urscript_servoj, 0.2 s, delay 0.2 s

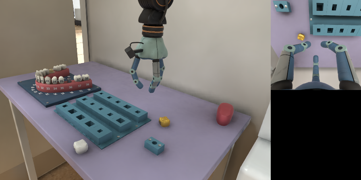R joints 18 29 78 4 64 -80, 528 -170 115, 0 1 -100, 49 87 0, 43, tips 0 -25 147, 21 12 147, -34 20 147. Torso joints 198. Base. Camera 94 -510 335, 68 62 -40, 68 -73 4
servoj([0.3125, 0.5112, 1.3544, 0.0682, 1.1086, -1.3961])
rq_move(178)
set_thumb([0.000, -0.025, 0.147])
set_index([0.021, 0.012, 0.147])
set_middle([-0.034, 0.020, 0.147])
set_torso([0.198])
set_base([0.000, 0.000, 0.0000])

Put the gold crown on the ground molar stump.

servoj([0.4108, 0.5988, 1.2596, 0.0818, 1.1132, -1.1996])
set_base([0.000, 0.000, 0.0001])
